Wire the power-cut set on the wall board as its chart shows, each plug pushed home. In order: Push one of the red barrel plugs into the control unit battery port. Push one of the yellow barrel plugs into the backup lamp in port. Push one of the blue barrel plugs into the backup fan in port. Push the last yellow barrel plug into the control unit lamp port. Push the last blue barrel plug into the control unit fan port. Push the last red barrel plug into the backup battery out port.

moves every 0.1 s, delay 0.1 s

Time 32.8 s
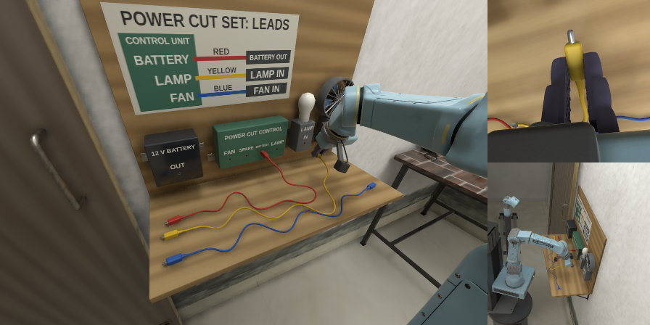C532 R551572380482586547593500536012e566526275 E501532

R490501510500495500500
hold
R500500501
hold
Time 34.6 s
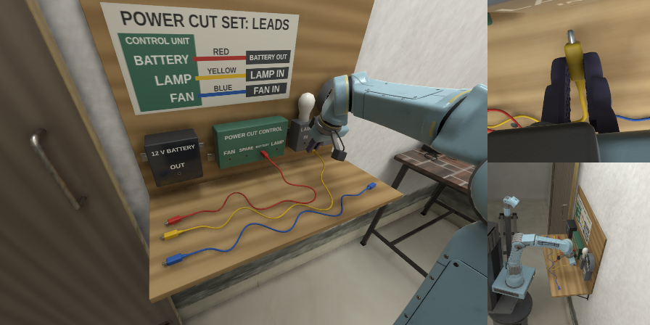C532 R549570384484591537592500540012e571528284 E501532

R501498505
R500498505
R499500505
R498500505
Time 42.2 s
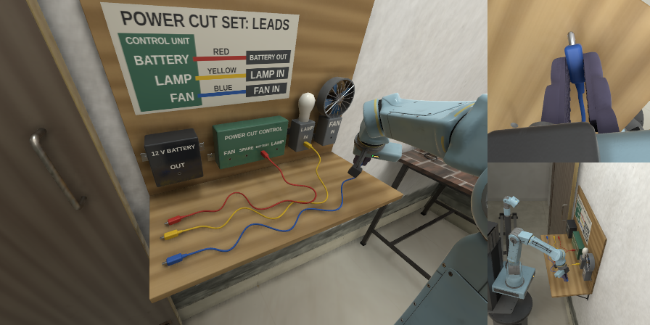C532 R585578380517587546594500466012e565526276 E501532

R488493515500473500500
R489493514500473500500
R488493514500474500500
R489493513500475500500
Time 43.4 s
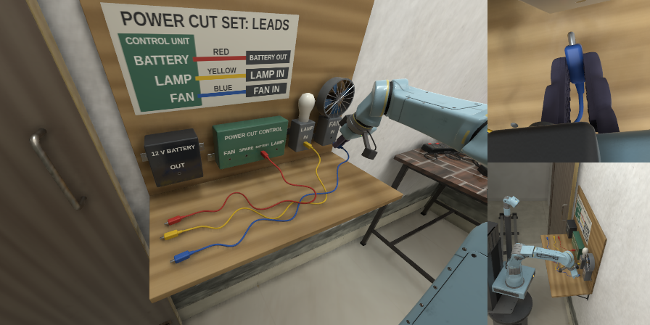C532 R575573394480587545592500540012e587536289 E501532

hold
R501499501
R501498503
R502497504
R502496504
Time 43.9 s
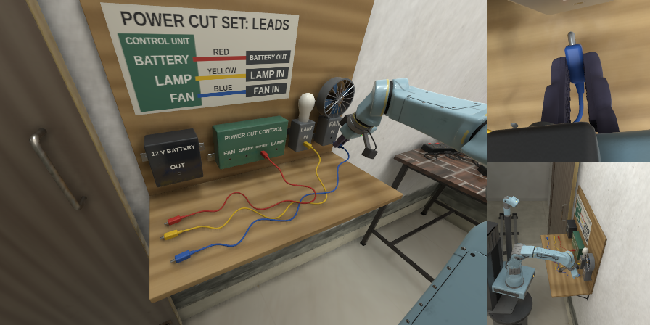C532 R575572395480587545592500540012e587536291 E501532

R502496504499500499500
R501497504
R501498505
R500498505
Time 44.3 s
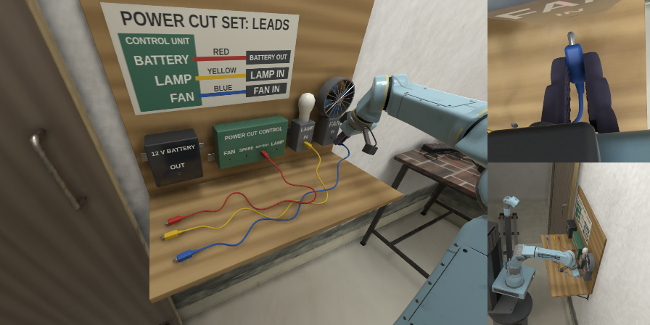C532 R576571397481587545592500540012e587537293 E501532

R498499505
R498500505
R498500505
R498500505
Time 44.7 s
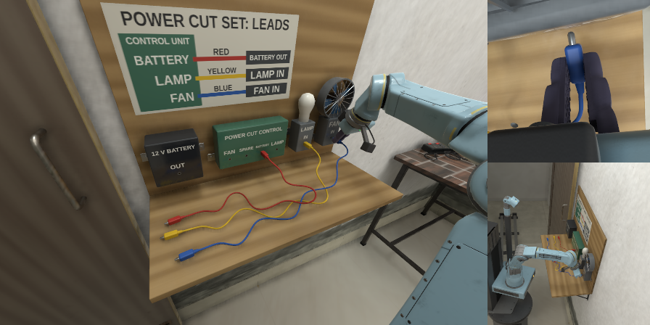C532 R575570399481587545592500540012e587538296 E501532

R497500506
R496500506
R496500507
R496500508
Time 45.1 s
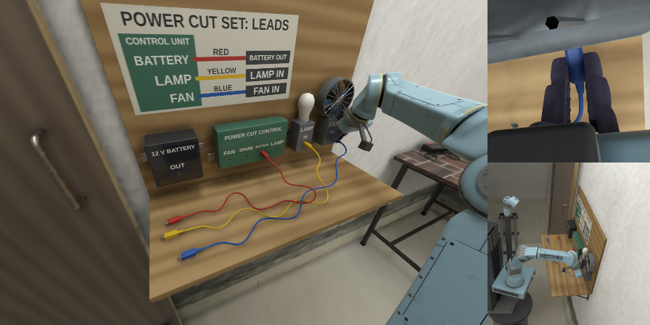C532 R575570401481588544592500539012e586539298 E501532

R495500510
R495500509
R500501501500500500500
R499500501502499500500
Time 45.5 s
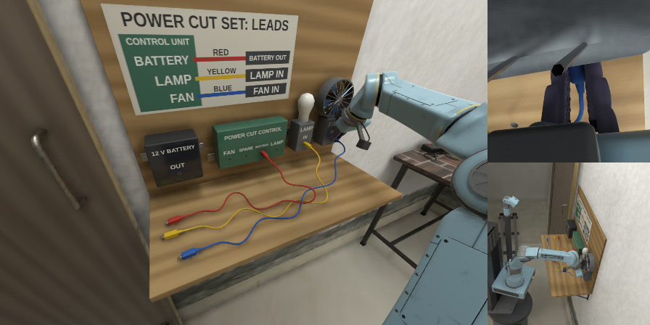C532 R574570402482588543592500539012e586539299 E501532

hold
hold
R499500501500500500500
hold
hold
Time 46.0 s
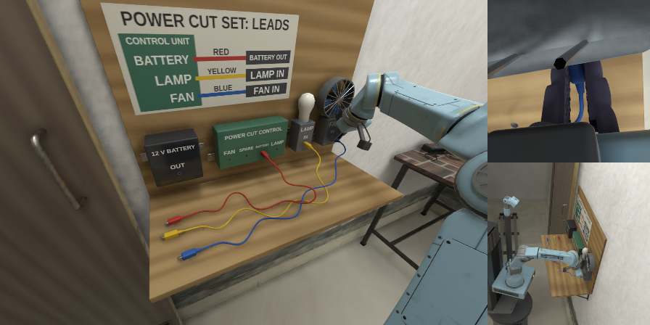C532 R574570401481588544592500539012e586539298 E501532

R499500500501499501500
R499500499
hold
hold
R499500499500500500514
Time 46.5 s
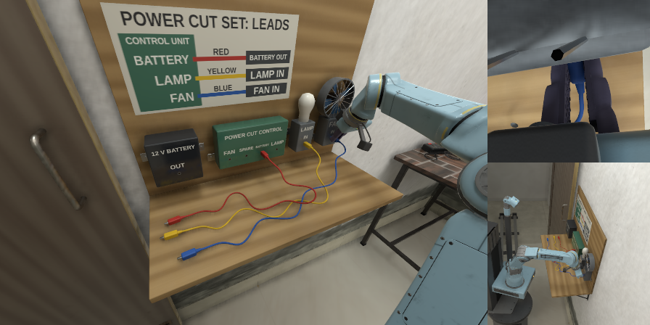C532 R574570401481587545592500540012e587539297 E501532

hold
hold
hold
hold
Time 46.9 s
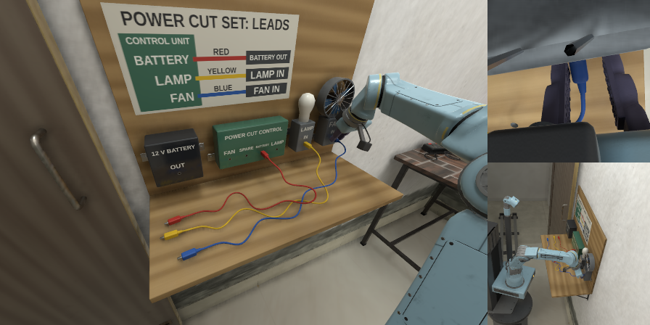C532 R574570401481587545592500540026e587539297 E501532

hold
R502493495
R504482488
R494477478500496500500
R476482469499488499500
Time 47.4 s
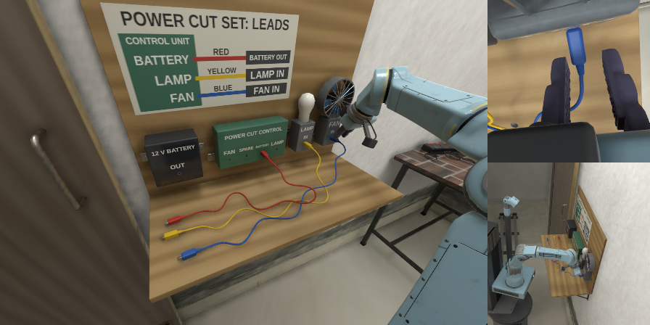C532 R574564396479587545591500542026e585536293 E501532

R461489464499483498500
R451496464499479498500e487488475
R446500466499478498500e489491479
R444502465499477498500
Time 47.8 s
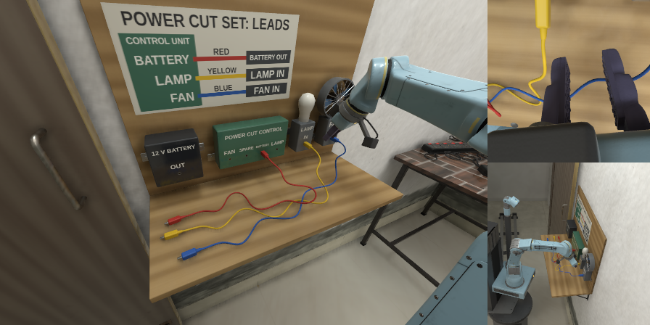C532 R554561380470588536575498566026e579530282 E501532

R444502465499477498500
R445502465498477498500
R445503465498477498500
R445504464499477498500
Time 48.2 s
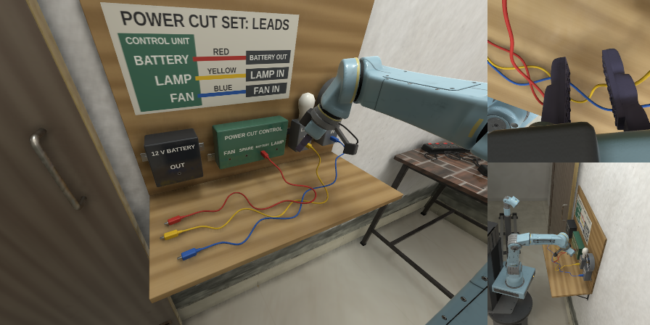C532 R530562364463590523548497588026e574528276 E501532

R445505464499477498500
R446506465499478498500
R446507465499478498500
R447508465499478498500
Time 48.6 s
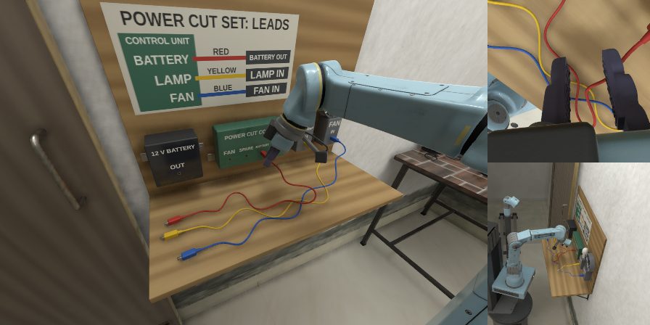C532 R506565348461592509515496599026e571527276 E501532

R447509465499478498500
R447509465499478498500
R452508468499479498500e474496506
R458508472499482499500e469495500
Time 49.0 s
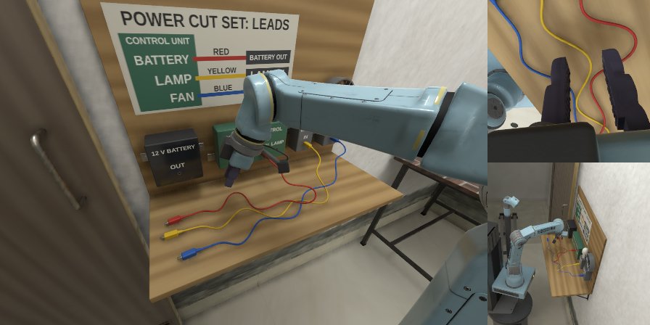C532 R484569333464593495481498598026e562526279 E501532

R463507475499485499500e468495495
R470509481499487499500e472497496
R476513487500490499500e479499500
R482515492500493500500e488501506
